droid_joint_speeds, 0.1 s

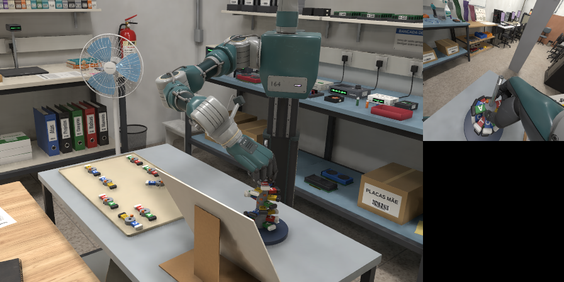R joints 74 28 -74 68 113 -71 -29, 578 5 1009, -39 16 -91, 37 93 1, 13, tips 15 26 124, 15 65 125, 7 45 63, -10 43 56, -22 41 51. Torso joints 758. Base. Camera 1581 106 1457, -92 -22 -33, -24 97 2

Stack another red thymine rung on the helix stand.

[-0.04, -0.01, 0.00, -0.03, -0.01, 0.01, -0.04, 1.00, -0.004, -0.013, 0.006, 0.003, 0.011, 0.007, 0.000, 0.000, 0.000, 0.000, 0.000, 0.000, 0.000, 0.000, 0.000, 0.000, 0.000, 0.000, 0.00]
